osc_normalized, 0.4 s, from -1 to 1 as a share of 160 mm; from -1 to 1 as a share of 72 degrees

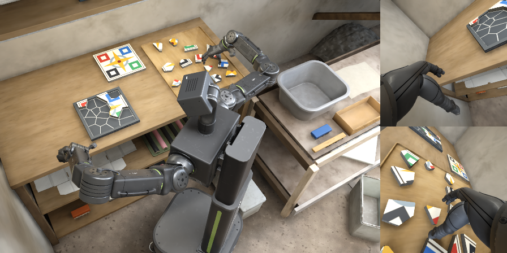R 302 -617 62, 2 -1 -100, 89 45 1, 73, tips 13 -4 104, 20 81 105, 6 82 105, -8 34 55, -18 33 50. L 519 268 111, 0 -1 -100, -98 18 0, 79, tips 13 7 104, 20 -85 106, 5 -85 105, -8 -34 55, -18 -33 50. Base. Camera -242 790 1492, 25 -54 -80, -87 -48 6

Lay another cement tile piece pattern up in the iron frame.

[-0.193, -0.323, -0.086, 0.016, 0.010, 0.016, -0.79, 0.000, 0.000, 0.000, 0.000, 0.000, 0.000, 0.000, 0.000, 0.000, 0.000, 0.000, 0.000, 0.000, 0.000, 0.000, 0.000, 0.000, 0.000, 0.000, 0.000, 0.000, -0.96, 0.000, 0.000, 0.000, 0.000, 0.000, 0.000, 0.000, 0.000, 0.000, 0.000, 0.000, 0.000, 0.000, 0.000, 0.000, 0.000, 0.000, 0.000]
